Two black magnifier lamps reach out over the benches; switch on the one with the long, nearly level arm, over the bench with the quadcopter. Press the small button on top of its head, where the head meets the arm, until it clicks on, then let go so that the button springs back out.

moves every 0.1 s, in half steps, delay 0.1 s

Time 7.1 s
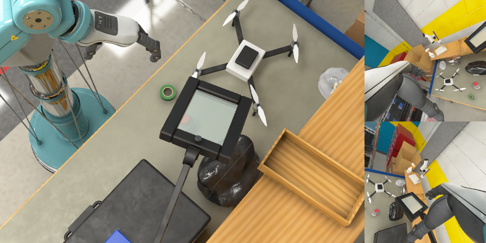C570 R478702355500600500600500505096t515488623i521606624m504606625e399697337 L467709454500600500400500495096t515512623i521394624m504394625e427687520

hold
Rt507504501i500503499m500501500
Rt537527501i501509496m500509499
Rt558557487i503525486m500522495
Rt552583467i505531479m500539482
Rt513590452i505531475m500536479
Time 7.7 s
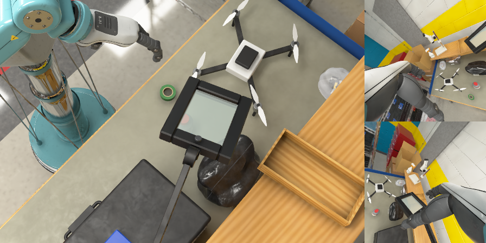C570 R478702355500600500600500505090t549510624i522614621m504616624e399697337 L467709454500600500400500495096t515512623i521394624m504394625e427687520

Rt487565462
Ri501503496m500508493
Rt487511495i498495505m500499501
Rt494495505i492472522m500477515
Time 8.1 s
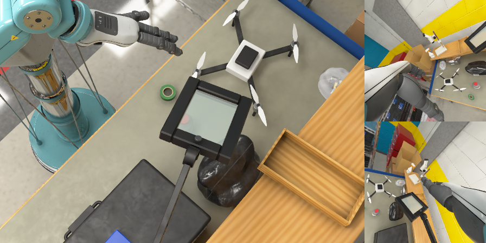C570 R478702355500600500600500505034t564598578i527643598m504651604e399697337 L467709454500600500400500495096t515512623i521394624m504394625e427687520

Rt491479511i490441528m500423515
Rt482464510i493419520m501403484
Rt470455500i497435507m502420458
Rt473463494i501462498
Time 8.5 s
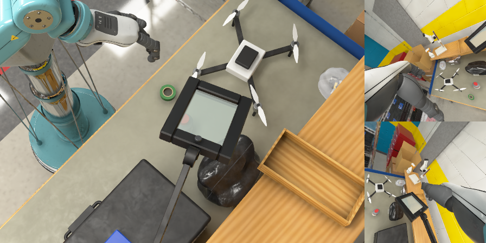C570 R478702355500600500600500505000t550583587i517589628m504580620e399697337 L467709454500600500400500495096t515512623i521394624m504394625e427687520

Ri501488498
Rt492490498i500495499
Rt496497497i500498499m501500494
R510506499497502500500t497498499i500496499
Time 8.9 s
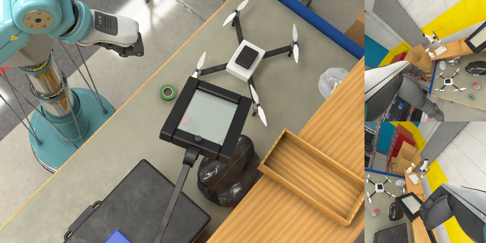C570 R478702355500600500600500505000t524547582i517552626m506544579e399697337 L467709454500600500400500495096t515512623i521394624m504394625e427687520

R524516494493504498500
R543530490490506498500
R557540488487510495500
R568550485485512495500
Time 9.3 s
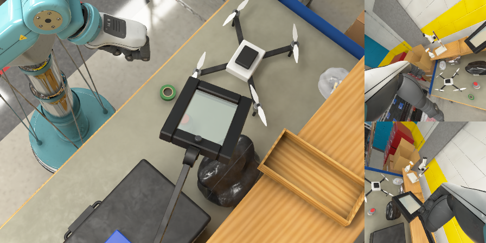C570 R483705354501600496600499502000t522545581i517548625m507544574e401697337 L467709454500600500400500495096t515512623i521394624m504394625e427687520

R576556481480512494500
R576562478479512495500
R574566477480514494500
R571570477480514494500
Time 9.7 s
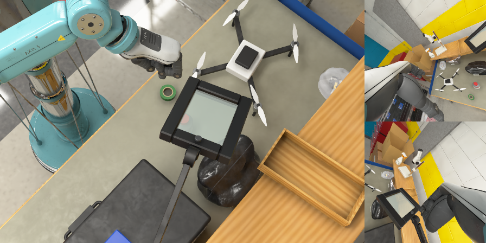C570 R498717350503598483600496494000t521545581i517548625m507544574e408697340 L467709454500600500400500495096t515512623i521394624m504394625e427687520

R567574475479514492500
R559574475480512494500
R549574473482512495500
R535568476483510494500
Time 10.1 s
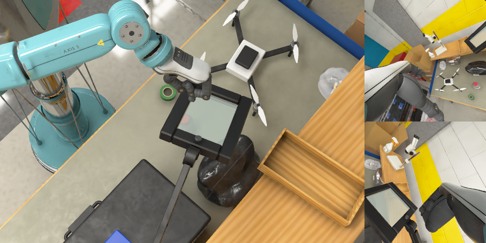C570 R513732344505595469598490485000t521545581i517548625m507544574e417698343 L467709454500600500400500495096t515512623i521394624m504394625e427687520

R521558478486508494500e519516496
R508544485490506495500e512518489
R502532487493504498500e507518488
R499520493496502498500e503512492
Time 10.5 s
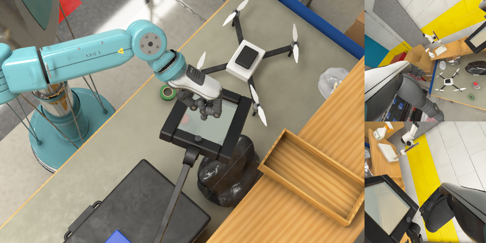C570 R518744340505591459597485479000t521545581i517548625m507544574e422701343 L467709454500600500400500495096t515512623i521394624m504394625e427687520

R499510496e502506496
R499504499500502500500e501502499
R500500500
hold
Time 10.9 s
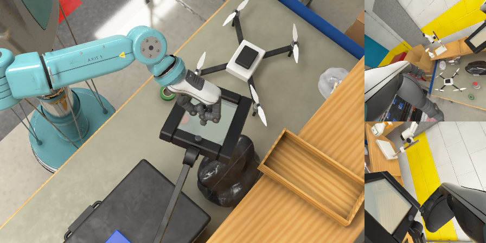C570 R518747338505590457596484478000t521545581i517548625m507544574e422702342 L467709454500600500400500495096t515512623i521394624m504394625e427687520

hold
R499502499
R497514494
R496524487
R496532484
